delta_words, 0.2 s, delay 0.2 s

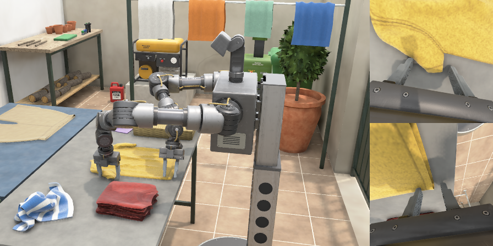R -57 897 1610, -8 91 -42, 98 0 -18, 40. L -336 900 1608, 3 99 17, 99 0 -17, 75. Base. Camera 923, 1 37 93, 100 -1 0

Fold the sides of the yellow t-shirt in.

R down 3 near 1 L down 4 away 1 B500500500
